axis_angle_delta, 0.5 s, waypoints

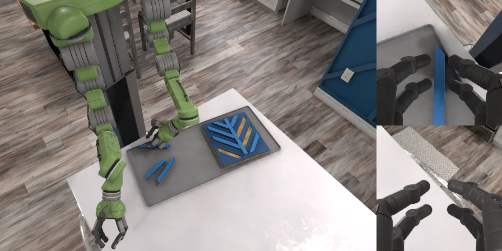R 534 -547 117, 43 -61 -67, -82 -57 0, 22, tips 18 -19 147, 18 19 147, -18 18 146, -18 -18 147. L 329 -142 62, -52 -42 -75, -63 78 0, 21, tips 18 19 146, 18 -19 147, -18 -18 146, -18 18 146. Base. Camera 893 -578 1108, -38 47 -80, 77 63 1

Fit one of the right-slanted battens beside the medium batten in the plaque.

right position: 0.0 0.0 0.0; gripper: 2.2; thumb: 0.0 0.0 0.0; index: 0.0 0.0 0.0; middle: 0.0 0.1 0.0; ring: 0.0 -0.1 0.0
left position: 0.0 0.2 0.0; rotation: -0.21 -0.11 0.97 0.1; gripper: 2.1; index: 0.0 0.0 0.0; middle: 0.0 0.0 0.0; ring: 0.0 0.0 0.0
base: 0.0 0.0 0.0
